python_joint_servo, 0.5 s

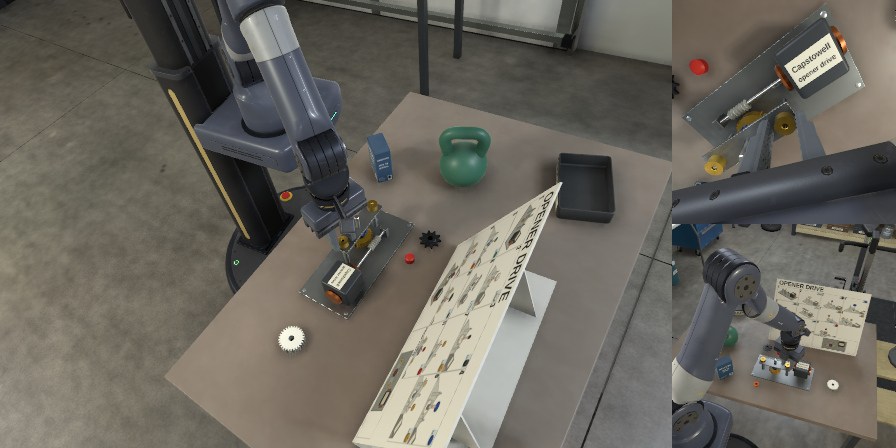R joints 37 40 96 0 43 167, 394 -257 817, 0 0 -100, -41 -91 0, 28. Torso joints 451. Base. Camera 754 -677 1541, -42 48 -77, 86 48 -17
arm.servo_j([0.654, 0.697, 1.684, -0.004, 0.759, 2.911])
arm.gripper.move(0.028)
torso.move(0.451)
base.move(0.000, 0.000, 0.000)

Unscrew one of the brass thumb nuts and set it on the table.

arm.servo_j([0.655, 0.698, 1.685, -0.005, 0.758, 2.809])
arm.gripper.move(0.000)
